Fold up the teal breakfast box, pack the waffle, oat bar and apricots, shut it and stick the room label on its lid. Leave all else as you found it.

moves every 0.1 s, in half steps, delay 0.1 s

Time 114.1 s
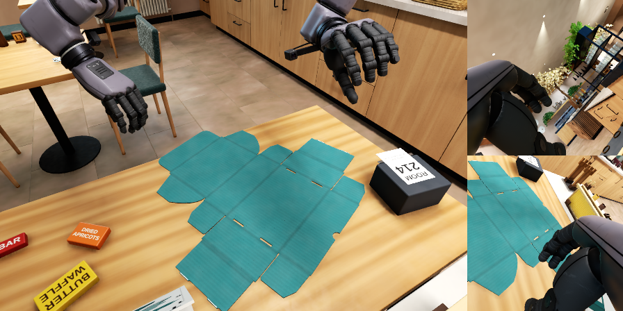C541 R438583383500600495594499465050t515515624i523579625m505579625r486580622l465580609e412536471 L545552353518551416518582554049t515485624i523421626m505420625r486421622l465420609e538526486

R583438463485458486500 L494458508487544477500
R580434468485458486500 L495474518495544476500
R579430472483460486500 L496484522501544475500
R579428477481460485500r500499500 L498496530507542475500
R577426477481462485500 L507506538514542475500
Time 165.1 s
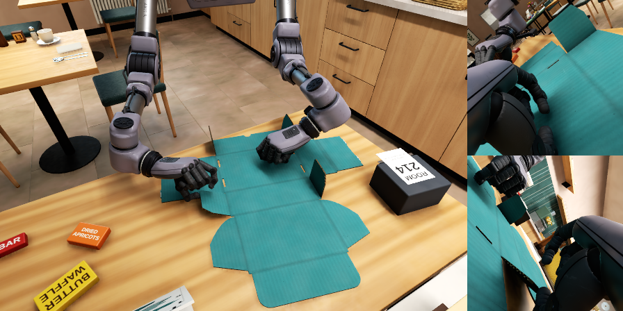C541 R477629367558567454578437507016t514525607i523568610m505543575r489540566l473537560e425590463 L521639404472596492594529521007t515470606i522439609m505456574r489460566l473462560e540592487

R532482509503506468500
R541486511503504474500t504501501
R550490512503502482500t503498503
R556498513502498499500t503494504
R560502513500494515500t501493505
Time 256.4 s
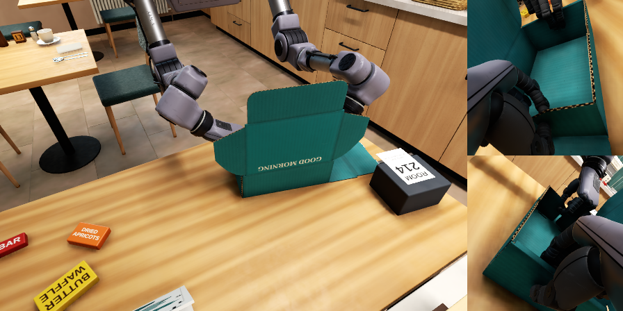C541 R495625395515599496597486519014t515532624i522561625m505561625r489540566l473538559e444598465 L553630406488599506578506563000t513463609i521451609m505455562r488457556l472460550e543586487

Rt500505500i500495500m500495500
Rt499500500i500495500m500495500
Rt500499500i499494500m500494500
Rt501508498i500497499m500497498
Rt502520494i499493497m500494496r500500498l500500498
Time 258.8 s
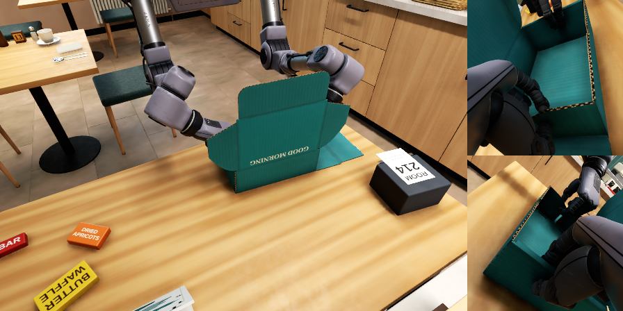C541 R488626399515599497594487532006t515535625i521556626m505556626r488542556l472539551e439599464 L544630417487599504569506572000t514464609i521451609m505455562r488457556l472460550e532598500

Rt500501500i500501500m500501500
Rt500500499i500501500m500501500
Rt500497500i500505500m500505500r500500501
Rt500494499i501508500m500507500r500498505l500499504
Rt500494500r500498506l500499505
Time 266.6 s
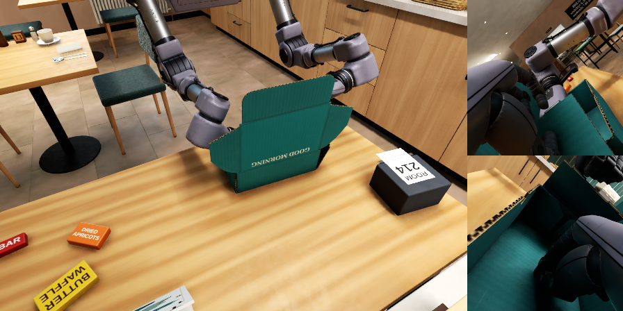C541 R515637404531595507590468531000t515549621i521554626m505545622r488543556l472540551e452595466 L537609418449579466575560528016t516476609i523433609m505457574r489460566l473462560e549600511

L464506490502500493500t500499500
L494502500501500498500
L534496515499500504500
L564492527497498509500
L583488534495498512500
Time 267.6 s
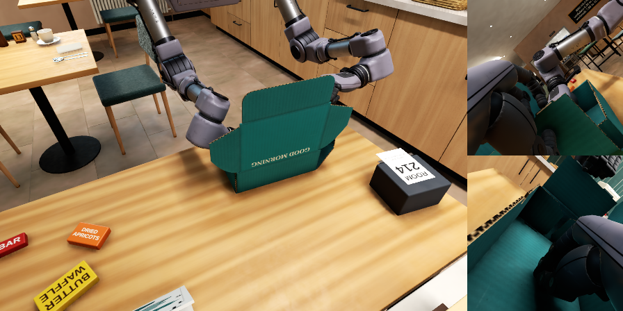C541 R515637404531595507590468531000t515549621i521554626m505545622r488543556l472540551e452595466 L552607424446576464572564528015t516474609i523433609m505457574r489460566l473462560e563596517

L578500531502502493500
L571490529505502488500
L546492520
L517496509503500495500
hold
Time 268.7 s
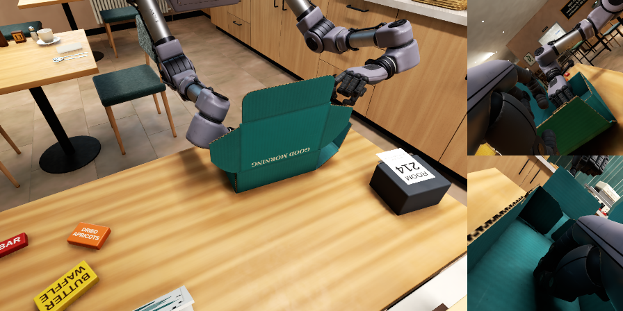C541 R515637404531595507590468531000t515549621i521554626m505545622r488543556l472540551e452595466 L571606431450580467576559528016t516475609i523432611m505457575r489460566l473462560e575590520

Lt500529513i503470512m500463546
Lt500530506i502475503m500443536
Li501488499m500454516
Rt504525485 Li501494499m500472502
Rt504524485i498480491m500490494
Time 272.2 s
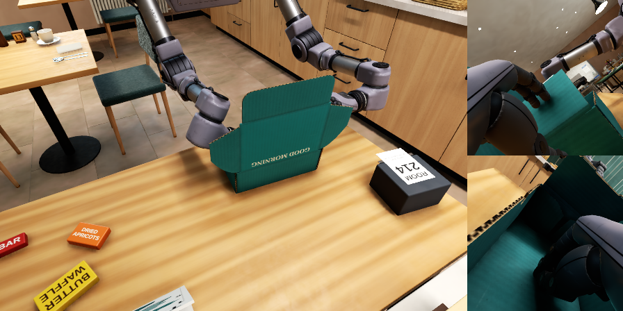C541 R515637404531595507590468531000t515549622i521553626m505545622r488543556l472540551e452595466 L546616421427558463555581520069t515495625i524410625m505411625r489460566l473462560e562595511

L466506489514504469500i500499500
L479508494513502467500t500495500i500502500m500503500r500500499l500500499
L485510498513500465500t501486500i500507501m500507500r500500497l500500498
L487512500515500464500t501474497i499513500m500512498l500500497
L489514499515500464500t501479498i499510500m500510499r500500497
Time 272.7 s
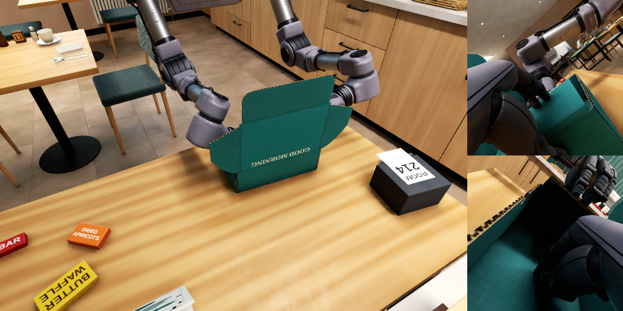C541 R515637404531595507590468531000t515549622i521553626m505545622r488543556l472540551e452595466 L539618418447580473575560527062t515491625i524413626m505414625r489460565l473462558e552598508

L489514499513502465500t501484498i499507499m500508499r500500497l500500498
L487514500513502467500t501494500i500501500m500501501l500499498
L490514501512500469500t501498500i500498500m500498501r500499498
L490516501510500472500r500499500
L492518502510502472500
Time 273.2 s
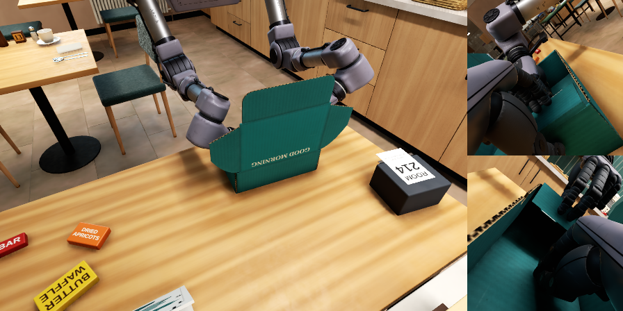C541 R515637404531595507590468531000t515549622i521553626m505545622r488543556l472540551e452595466 L539622418473595483589531533051t515485624i524419626m505420625r489459561l473461555e541598502

L495514504510502476500t500493500i500505500m500506500
L497508503r500500499
hold
Lt500492499
L499504504500500500500t500491499i500502499m500504499r500499498l500500498
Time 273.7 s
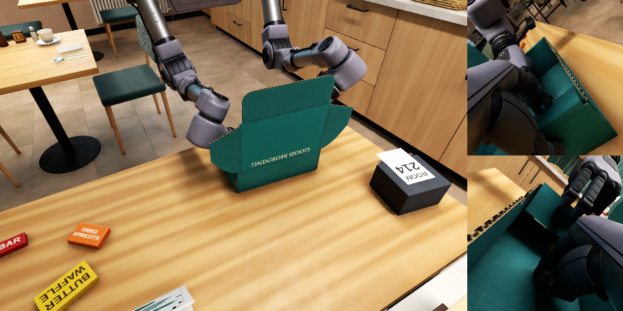C541 R515637404531595507590468531000t515549622i521553626m505545622r488543556l472540551e452595466 L538624418486598488592517534047t515484625i523422626m505423625r488459560l473461555e534597498

Lt500493499i500501499m500503499
Lt500496500m500502500
Lt500497500i500499500m500501500r500501501l500500501
L499506502501502496500t501493500i500501501m500502500
L499510504504502486500t501492499i500501500
L501514504509500481500t501486498i500505500m500505499
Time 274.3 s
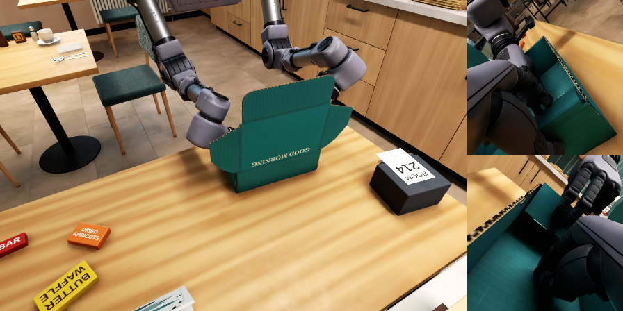C541 R515637404531595507590468531000t515549622i521553626m505545622r488543556l472540551e452595466 L539624418488598488593516534045t514484625i523423625m505424625r488459560l473461554e533597498

L501516504509500481500t501484497i500506499m500507498r500499499
L501514504506500484500t501482496i499508499m500509498
L499512504504502486500t501483496i499508499m500509498
L500512506505502490500t501483496i500507499m500508498r500500501
L499512504504500493500t502482496i500506499m500507498
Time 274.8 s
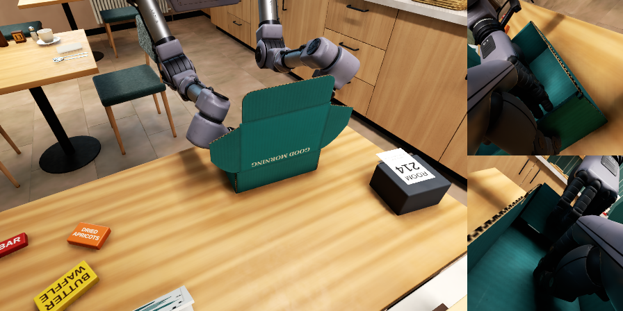C541 R515637404531595507590468531000t515549622i521553626m505545622r488543556l472540551e452595466 L540626418504600494594499535028t514474623i522431624m505432623r488458559l473461554e527595495

L499510504502500493500t502482496i500506499m500506499
L499510504503502495500t502482495i500506499m500507499
L501510504503502495500t502481494i500507498m500508498r500500499
L501510504503500495500t503480494i499508498m500510497l500500499
L502508506t503479494
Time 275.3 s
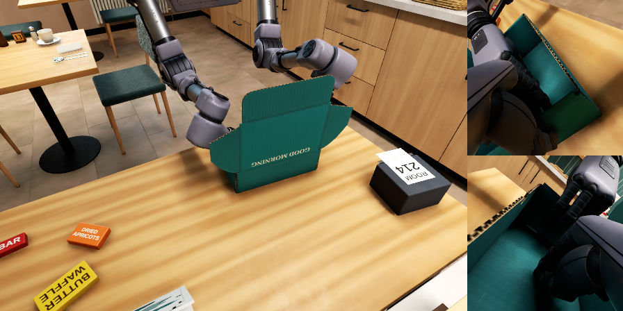C541 R515637404531595507590468531000t515549622i521553626m505545622r488543556l472540551e452595466 L541627419510599496594492534019t514469622i522435624m505436623r488458560l473461554e525594494

L504508505501502498500t503479493i499509498m500511496
L504508505502502499500t503477492i499510497m500513495
L504506505498500509500t503477492i499512496m500515494r500500499
L506506507496500516500
L506504507493500519500t503475490i499513496m500516493
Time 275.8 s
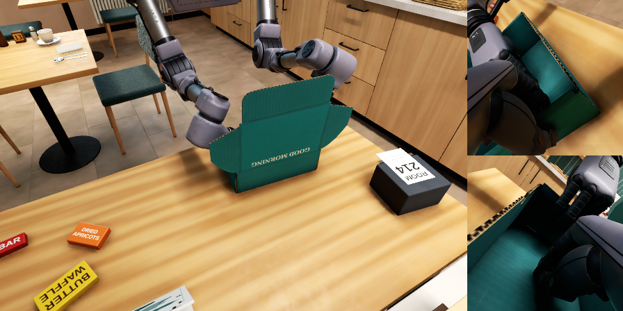C541 R515637404531595507590468531000t515549622i521553626m505545622r488543556l472540551e452595466 L542627419510599496594492534015t514467623i522436624m505436624r488458559l473461553e526594495

L506508507493500519500t503475490i499514495m500517492l500499499
L504516507496500516500
L504522505498500513500t504474489i499515495m500517492
L502528506495500512500
L502532506497500511500t505471486m500515493r500500499
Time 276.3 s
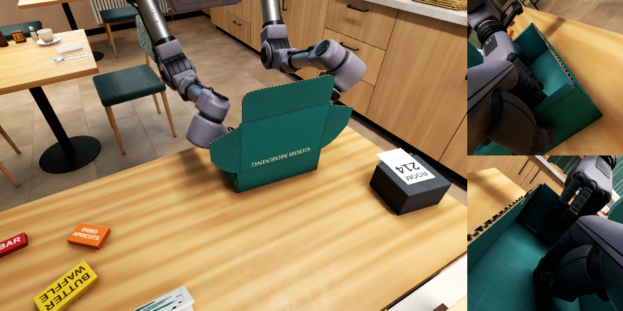C541 R515637404531595507590468531000t515549622i521553626m505545622r488543556l472540551e452595466 L542627419496599491594507534012t514465622i522437624m505438624r488458558l472460552e533596498

L502532508t505469485i499515495m500515493l500500499
L502528508499498502500
L500522508491498498500t505468484i499515494m500516493
L499518511482496497500t506467483i499516493m500517492r500501499
L499514511478496496500
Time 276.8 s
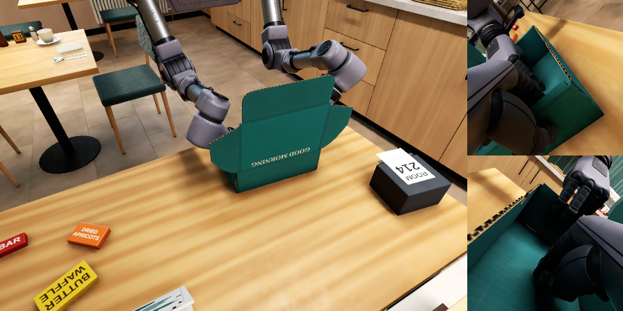C541 R515637404531595507590468531000t515549622i521553626m505545622r488543556l472540551e452595466 L543628419494599485594510533010t514464622i522438624m505438624r488456557l472460552e533598501

L497514509478496496500
L496516507477496494500
L496516507480498497500
L498514507485500506500
L499512504492500515500
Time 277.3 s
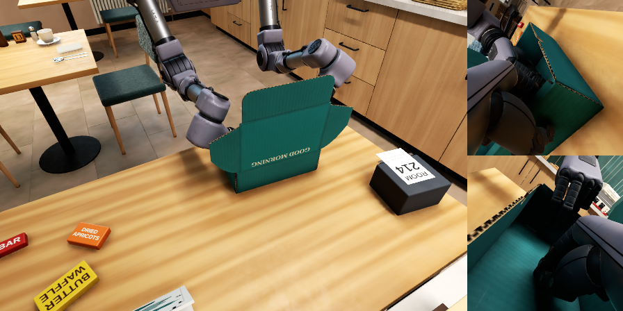C541 R515637404531595507590468531000t515549622i521553626m505545622r488543556l472540551e452595466 L543628420500594465593512534008t513462621i522439623m505439624r488457556l472460551e530604510

L499508504493500519500
L499508504494500516500
L499508504497500511500
Lm500518490
hold
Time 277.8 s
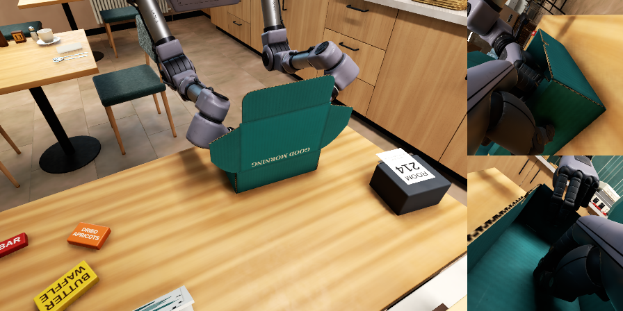C541 R515637404531595507590468531000t515549622i521553626m505545622r488543556l472540551e452595466 L543628420490591460591525533007t513461621i522439623m505439625r488457557l472460551e535605514

hold
hold
L496506501513504500500
L498506499525506499500
L497508497531506499500
L497512497531504499500
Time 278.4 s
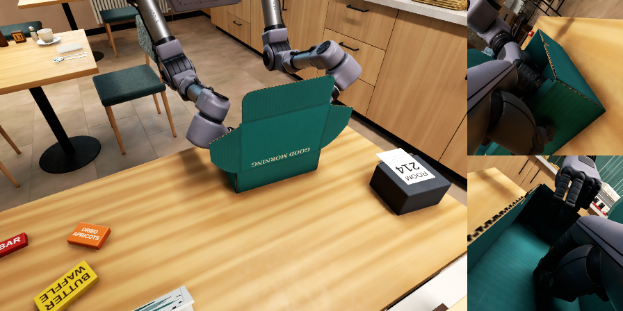C541 R515637404531595507590468531000t515549622i521553626m505545622r488543556l472540551e452595466 L543628420490594468592521533007t513462621i522439623m505439625r488457556l472460551e535603510

L497522497531504499500
L496532499527504498500i499514495m500515492l500499499
L496536501519502501500
hold
hold
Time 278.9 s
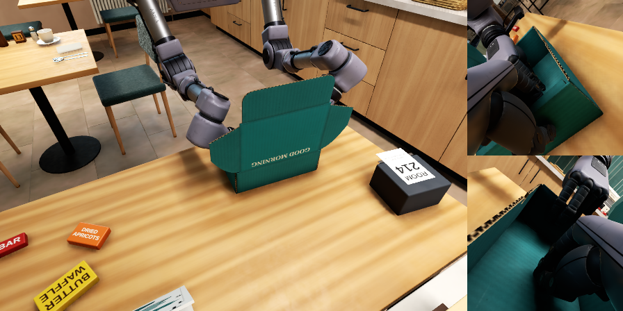C541 R515637404531595506590468531000t515549622i521553626m505545622r488543556l472540551e452595466 L543628419493599485594511533003t514463621i521444622m505444622r488457554l472459551e534598500

hold
hold
L497538503
L497540503
hold
Lt504476490i499507497m500508496r500500501
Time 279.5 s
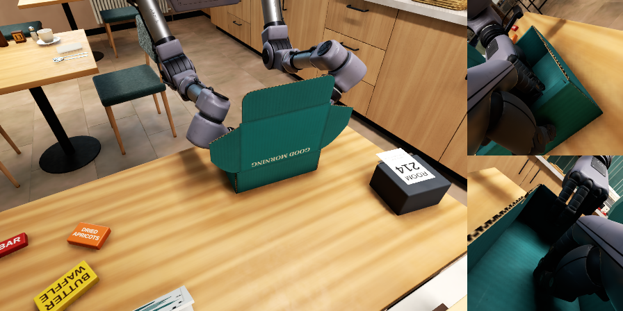C541 R515637404531595507590468531000t515549622i521553626m505545622r488543556l472540551e451595466 L543628419494599485594511533003t514463621i521444622m505444622r488457554l472459551e534598500

Lt501491497i500503499m500503498
Lt500501500i500499500m500499500
hold
Lt500499499i500498500m500498500r500500501
L502532508
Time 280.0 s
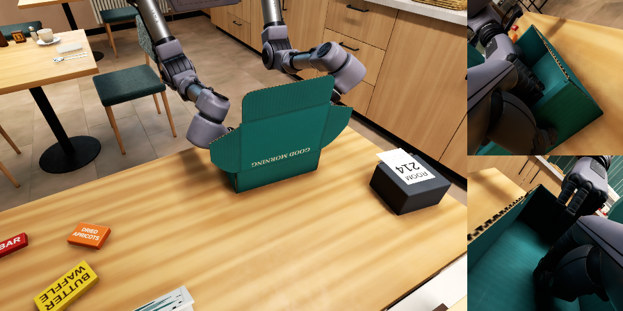C541 R515637404531595507590468531000t515549622i521553626m505545622r488543556l472540551e452595466 L542629418493599485594511533009t514468622i521444622m505444622r488457553l472459551e534598500

hold
Li500501500
Lt501495499i500502500
Lt501494498
Lt501493498r500499502
Lt501492498r500499503
hold
Lt500495498i500497500m500497500
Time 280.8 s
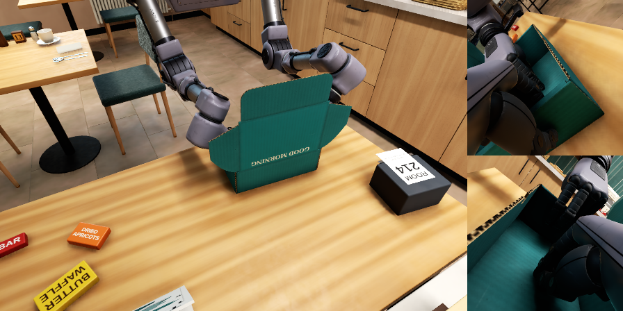C541 R515637404531595507590468531000t515549622i521553626m505545622r488543556l472540551e452595466 L542629418493599486594511533010t514468622i521444622m505442622r488457554l472459551e534598500

Lt501499500i501493502m500493502r500503505l500502503
Lt501500501i501491502m500492502r500503510l501503505
Lt502502502i501493502m500494502r500501515l501502506
L503526510t501502502i500495501r500500516l500501505
L501496510507500510500t501503502r500499514l500500504
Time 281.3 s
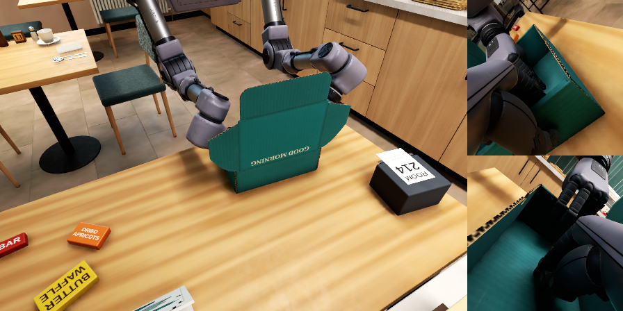C541 R515637404531595507590468531000t515549622i521553626m505545622r488543556l472540551e452595466 L543629418493599485594512533020t515470623i522435625m505434624r488459558l473462556e534598500

L501460510505500517500t500503501r500498512
L505428511501500518500m500499501r500498510
L518414511501498518500r500501499
L536426523504492520500r500501495
L549440531506488521500t500501500
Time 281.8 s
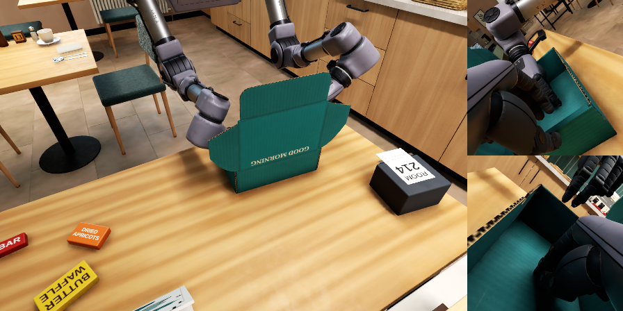C541 R515637404531595507590468531000t515549622i521554626m505545622r488543556l472540551e452595466 L545613420479597486590524535025t515473625i522433625m505433626r489459572l473462559e542596500

L535466527505492515500r500501496
hold
L501502504
hold
hold
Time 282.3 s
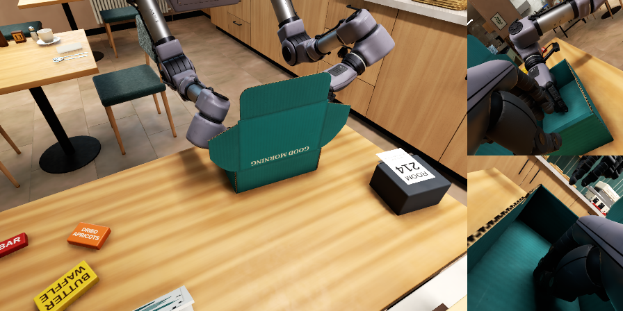C541 R515637404531595507590468531000t515549622i521553626m505545622r488543556l472540551e452595466 L550607424472595487586531540026t515474625i522433625m505433626r489460566l473462559e552595505

hold
L501504504
hold
L499504504
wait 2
L501502504
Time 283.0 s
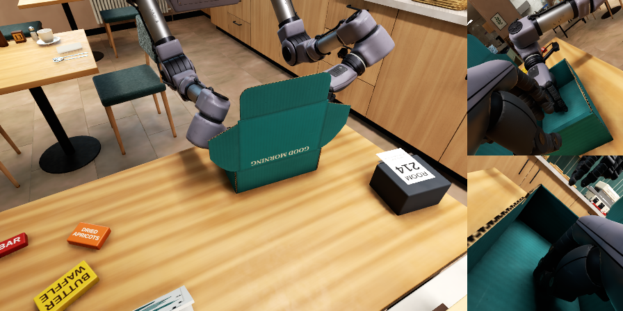C541 R515637404531595507590468531000t515549622i521553626m505545622r488543556l472540551e452595466 L550607424472595487586531540026t515474625i522433625m505433626r489460566l473462559e552596505

R497506509t503520489i499483493m500494496r500500501
R492466509501498502500t501497499i501505500m500511501r500499504l500499503
R482428503t500469503i502520500m500529503r500497507l500499505
R472406491499498502500t499461503i502526499m500532503r500499506l501498507
R459414489497500503500t499466503i502519499m500524502r500499506l500498506
R446424487495502504500i501513499m500514500r500500504
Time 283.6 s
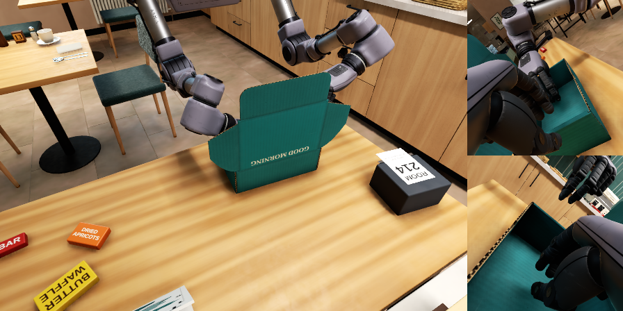C541 R512625405530595507590469532030t515525624i523571626m505570625r489540562l473539556e451596466 L550607424472595487586531540026t515474625i522433625m505433626r489460566l473462559e553596505

R428442488497504503500l500500501
R415458488501508502500
R407470490504510501500i500502500
R406480492508512498500
R404482493508514498500
